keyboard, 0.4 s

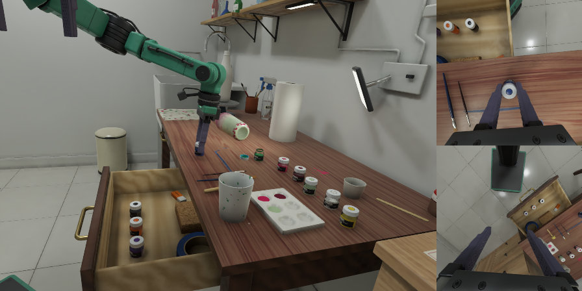R -238 -16 384, 0 100 0, 47 0 88, 80. L -38 290 805, -12 99 -4, -29 1 96, 29. Camera 445, 2 33 94, 100 -7 0

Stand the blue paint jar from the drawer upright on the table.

L> d1 f9 x29
